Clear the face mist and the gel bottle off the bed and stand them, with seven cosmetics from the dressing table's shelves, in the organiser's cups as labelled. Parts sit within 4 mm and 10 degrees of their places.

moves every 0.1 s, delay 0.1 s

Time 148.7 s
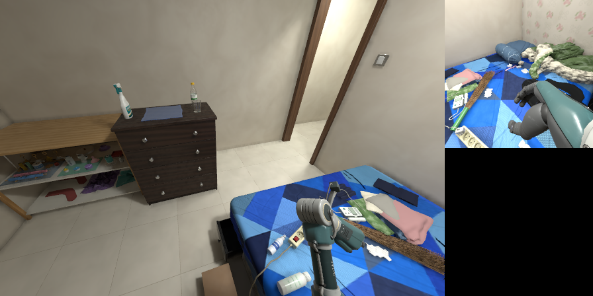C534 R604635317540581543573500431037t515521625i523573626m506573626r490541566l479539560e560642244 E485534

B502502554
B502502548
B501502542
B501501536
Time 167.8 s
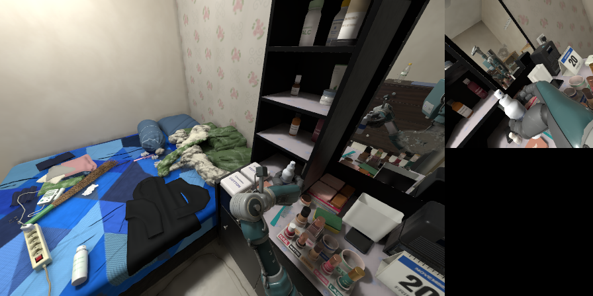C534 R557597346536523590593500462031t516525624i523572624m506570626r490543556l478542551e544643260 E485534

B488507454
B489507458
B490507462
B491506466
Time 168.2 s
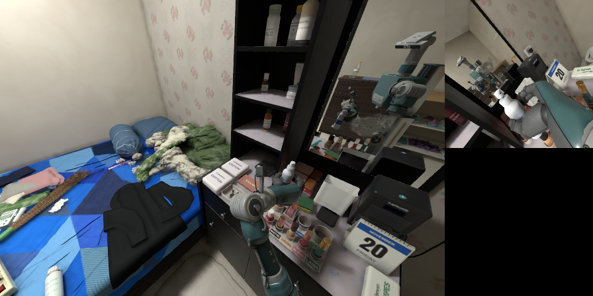C534 R557597346536523590593500462031t516525624i523572624m506570626r490543556l478542551e544643260 E485534

B492504470
B493503474
B494503479
Rt501531489 B496503484
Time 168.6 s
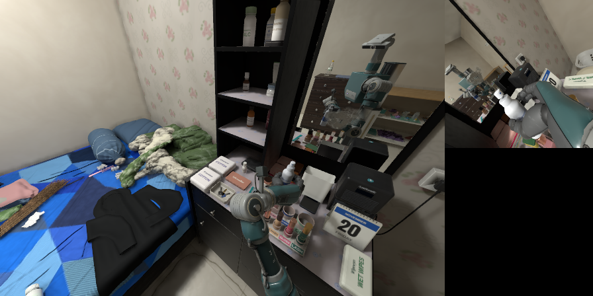C534 R557597346536523590593500462031t516525624i523572624m506570626r490543556l478542551e544643260 E485534

B497502489
B498501493
hold
hold
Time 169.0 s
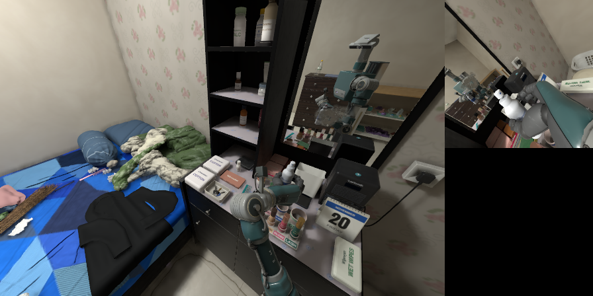C534 R557597346536523590593500462031t516525624i523572624m506570626r490543556l478542551e544643260 E485534

hold
R503504498500495500500
R508509497500489500500
R512511496500482499500
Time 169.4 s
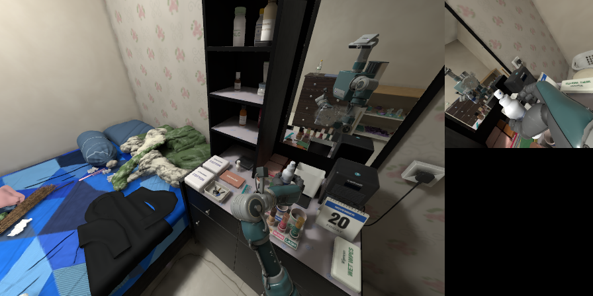C534 R558598346534523591594500465031t516525624i523572624m506570626r490543556l478542551e546643258 E485534

R513510496500476499500e552493457
R512510497499473499500e561484453
R510510498499471499500e565473451
R508511499499470499500e565463451
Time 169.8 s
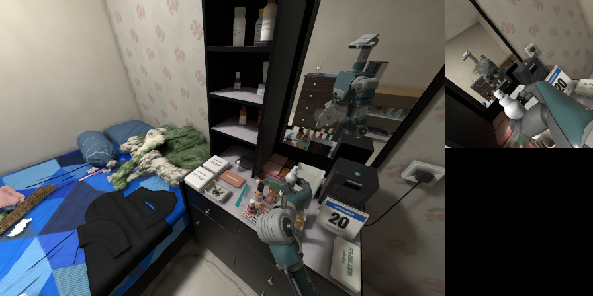C534 R562603345503524597600499497031t516525624i523572624m506570626r490543556l478542551e566641240 E485534

R508512501500470499500e562455455
R507514503500470499500e556449463
R506517504499470499500e550446475
R505520506499472499500e542449488
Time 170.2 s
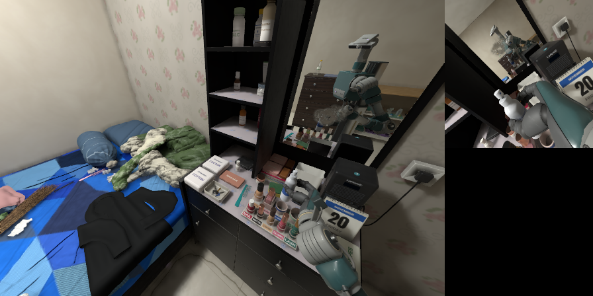C534 R564610346455525586589499546031t516525624i523572624m506570626r490543556l478542551e596617219 E485534

R505523507500475499500e533457500
R503523505500482499500
R502520503500489499500
R500511501500495499500
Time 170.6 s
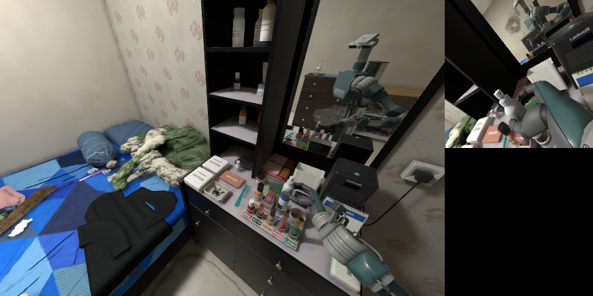C534 R564619348432526568570498571031t516525624i523572624m506570626r490543556l478542551e605605219 E485534

hold
hold
hold
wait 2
R500499500
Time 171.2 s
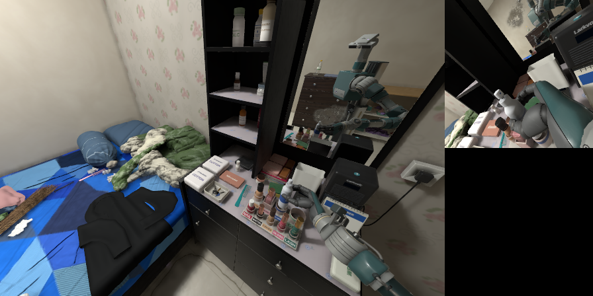C534 R564622348429526565567498574031t516525624i523572624m506570626r490543556l478542551e606604220 E485534

hold
hold
R499500500
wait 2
R500501501501500500500
R500502502
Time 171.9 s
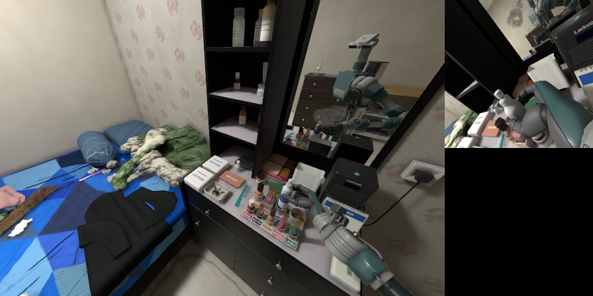C534 R565622348429526565567498574031t516525624i523572624m506570626r490543556l478542551e606604220 E485534

R499504502501500500500
R499505501
R499505500
R500505499
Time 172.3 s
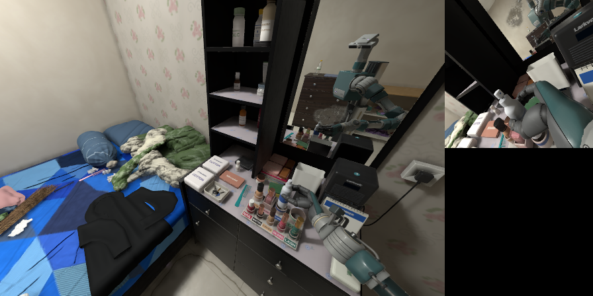C534 R565624349429525565567497574031t516525624i523572624m506570626r490543556l478542551e604607221 E485534

R500505499
R499505499
R499504500t500531489i500491498m499477489
R499505500
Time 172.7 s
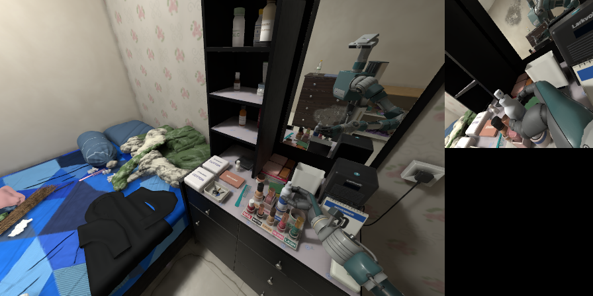C534 R565626349429526566567497574031t516525624i523572624m506570626r490543556l478542551e603609220 E485534

R499505499
R499505499
R499505500
R499505500
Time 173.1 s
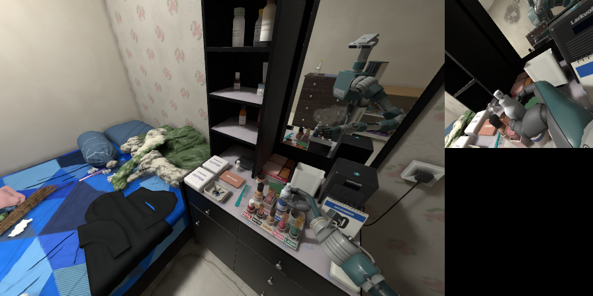C534 R565629349429525565567497574031t515525624i523572624m506570625r490543556l478542551e602610220 E485534

R499505499
R499505499
R499505500
R500505500
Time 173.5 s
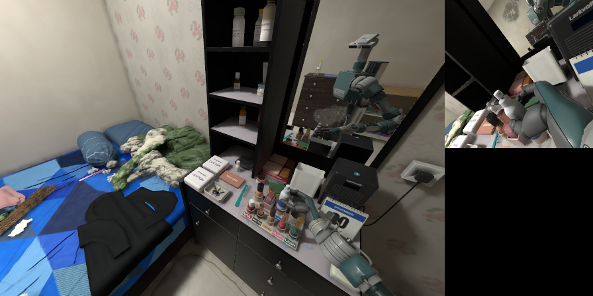C534 R565631349429525565567497574031t515525624i523572624m506570625r490543556l478542551e601612220 E485534

R500505499
R499505499
R499505500
R499504500
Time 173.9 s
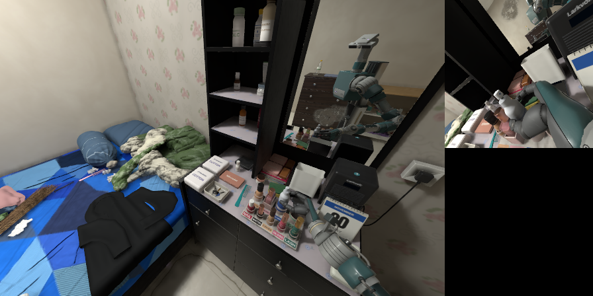C534 R565634349429525566567497574031t515525624i523572624m506570625r490543556l478542551e599613220 E485534

R499499499
hold
hold
hold
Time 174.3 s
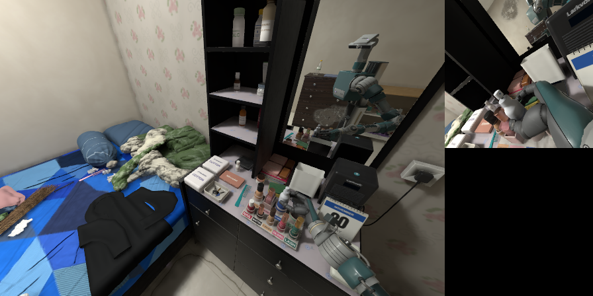C534 R565634349429526566567497574031t515524624i523571624m506570625r490543556l478542551e599613220 E485534

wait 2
Rt500521494i500495499m499485494
R500500500t500505499i500499500m500496499
Rt500499500i500501500m500501500
Rt500499500i500502500m500501500
Rt500499500i500502500m500502500
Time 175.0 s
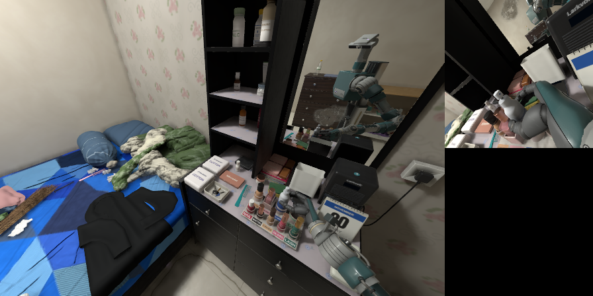C534 R565634349429525566567497574035t516522624i524572624m506572625r490543556l478542551e600613220 E485534

Rt500498500i500503500m500502500
Rt500492500i500507501m500507500r500499502l500499501
Rt499491500i500508501m500507500r500498506l500500503
Rt499494500i500505501r500499504l500499504
Ri500501500r500499503l501498506
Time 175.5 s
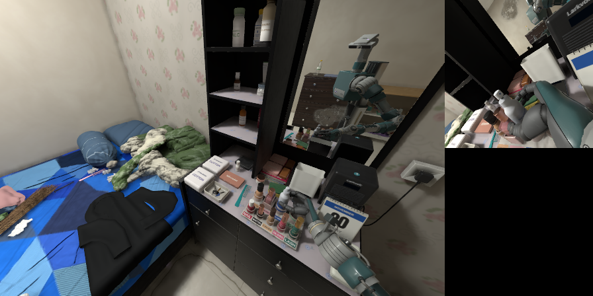C534 R565634349429526566567497574048t515516625i524579625m506578626r490541558l478541552e600613220 E485534

Ri500498500r500499505
Rl500499502
Ri500499500r500500504l500500502
Rr500500502
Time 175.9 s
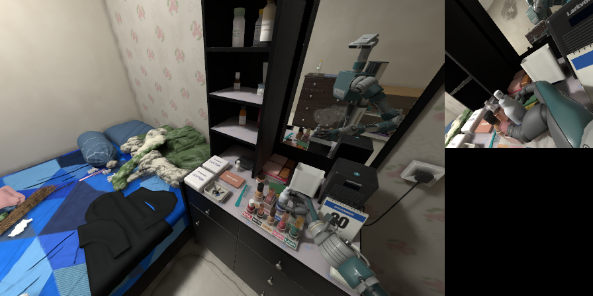C534 R565634349429526566567497574051t515514624i524580625m506580625r490540564l478539558e600613220 E485534

hold
R501498497l501500501
R506493492
R511487486
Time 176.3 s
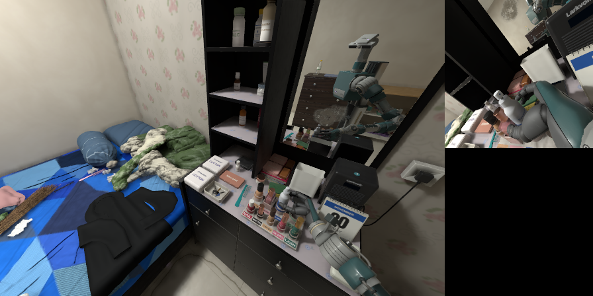C534 R566633348429525566567497574051t515514624i524579625m506580625r490540566l479539559e600613219 E485534

R516481482
R518477480
R517476480
R512476485500502499500
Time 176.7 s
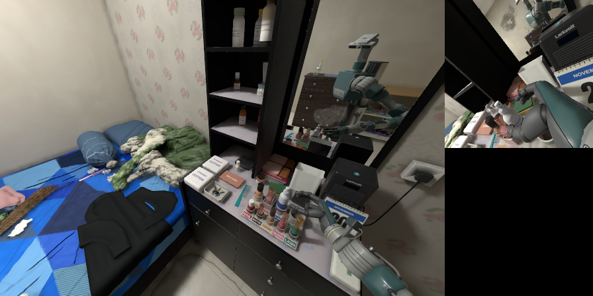C534 R573625340429526565567497574051t515514624i524579625m506580625r490540566l479539559e604604212 E485534

R502476495498509498500
R492478504496516496500e497507503
R484480510494522496500e492526516
R480483511492524496500e487540532
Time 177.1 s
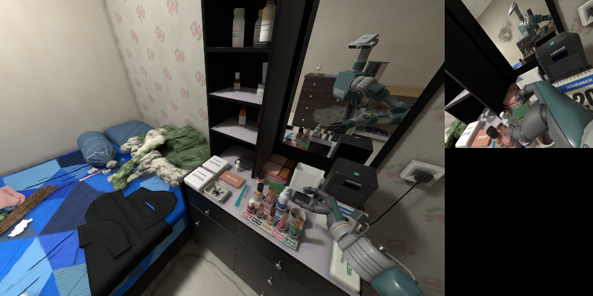C534 R573615340442532575579497562051t515514624i524579625m506580625r490540566l479539559e604599208 E485534

R478486510492524496500e488541547
R478489509492523496500
R479490508491523497500
R479491506491522498500
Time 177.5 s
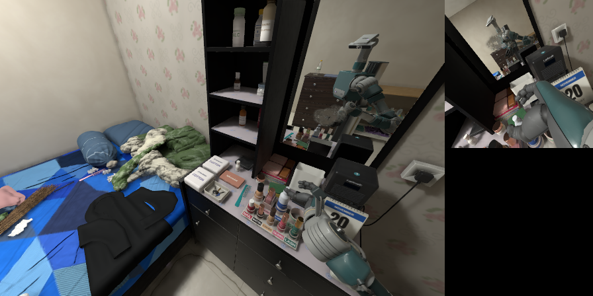C534 R566609344473543586595498531051t515514624i524579625m506580625r490540566l479539559e600616227 E485534

R479492505492521498500
R480494503492519499500e455526560
R482495502493516500500e450524546
R483495501494514501500e444524533
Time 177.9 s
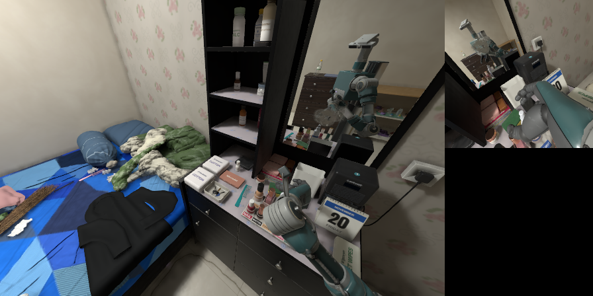C534 R558606346500553585600498502051t515514624i524579625m506580625r490540566l479539559e586628257 E485534

R483495500495513500500e426529521
R482494500496511500500e421525514
R482494501496509501500e432514511
R488495500e460505507
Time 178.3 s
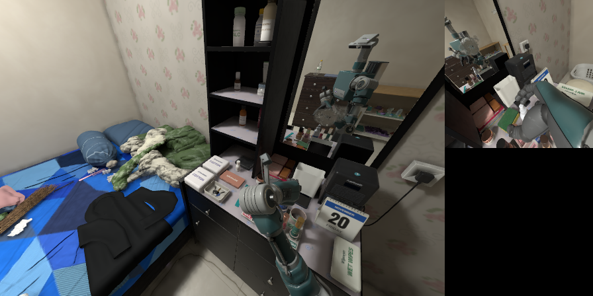C534 R552604346514559579599499484051t515514624i524579625m506580625r490540566l479539559e557638269 E485534

R496498499500502500500
hold
hold
hold
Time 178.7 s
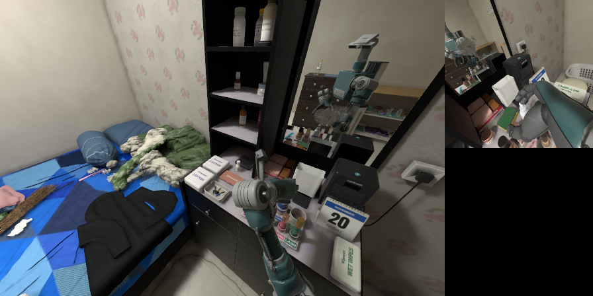C534 R550603346516560578598499481051t515514624i524579625m506580625r490540566l479539559e546639271 E485534

Rt500498500i500504501m500501500r500500501
Rt500491501i499512502m500507501r500498510l500499504
Rt500481500i498519500m499516501r498508536l501499523
Rt500478499i497517499m498522500r497536553l497519544
Rt500483498i498515497m498519499r495563544l493555542
